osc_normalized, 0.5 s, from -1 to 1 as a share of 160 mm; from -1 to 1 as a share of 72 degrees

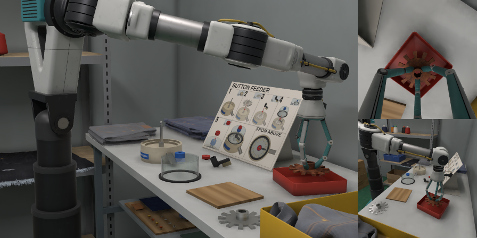R 653 -400 69, 0 0 -100, -27 -96 0, 23, tips 0 -17 199, 16 9 199, -16 10 199. Base. Camera -540 -1318 467, 59 79 -17, 80 -60 0

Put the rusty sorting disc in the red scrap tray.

[0.004, -0.002, -0.232, 0.000, 0.000, 0.000, 0.88, 0.006, -0.140, 0.045, 0.192, 0.106, 0.087, -0.200, 0.114, 0.090, 0.000, 0.000, 0.000]
